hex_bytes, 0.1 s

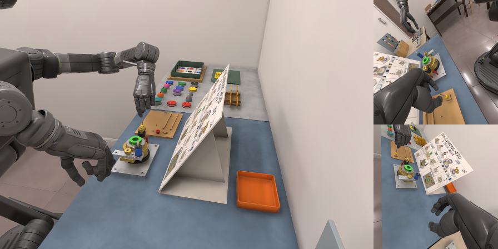R -191 370 414, 0 100 1, 82 0 57, 22, tips 15 28 125, 24 65 125, 6 65 126, -10 40 66, -21 39 59. L -154 445 859, 1 100 -1, 1 1 100, 7, tips 15 -31 123, 16 -62 125, 6 -44 74, -10 -40 65, -21 -39 59. Base. Camera 533, 2 50 87, 100 -3 0

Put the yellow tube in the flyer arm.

800800800800800800C5D800800800800800800800800800800800800800800800800800800800800800E05800800800800800800800800800800800800800800800800800800
